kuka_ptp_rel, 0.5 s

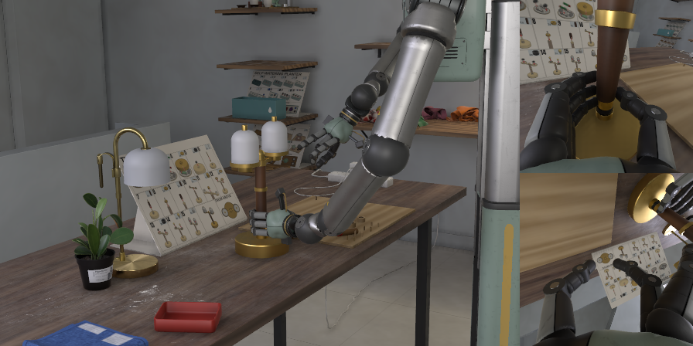R joints 5 79 -62 137 5 -48 18, 377 -260 211, 58 14 -80, 30 88 37, 25, tips 0 -25 145, 23 102 129, 0 18 145, -23 103 129. L joints 18 22 -76 65 23 24 127, 510 -42 90, 63 -76 -12, -77 -64 0, 23, tips 0 20 144, 23 -19 147, 0 -20 146, -23 -17 146. Torso joints 898. Base. Camera 194 1964 653, 15 -97 -21, -99 -15 -2

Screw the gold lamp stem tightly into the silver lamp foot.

R: PTP_REL {A1 -0.52, A2 -11.84, A3 -9.60, A4 -7.04, A5 1.65, A6 -7.10, A7 -29.67}
R: GRIP(26.4)
R: SET_thumb({thumb_x 0.0, thumb_y 1.2, thumb_z 0.3})
L: PTP_REL {A1 12.46, A2 -1.66, A3 -7.68, A4 -13.80, A5 -14.54, A6 20.36, A7 1.89}
L: GRIP(8.0)
L: SET_thumb({thumb_x 0.0, thumb_y 8.0, thumb_z 6.8})
L: SET_index({index_x 0.0, index_y -5.3, index_z 2.0})
L: SET_middle({middle_x 0.0, middle_y -4.9, middle_z 1.9})
L: SET_ring({ring_x 0.0, ring_y -5.4, ring_z 2.6})
SET_torso({t1 1.0})
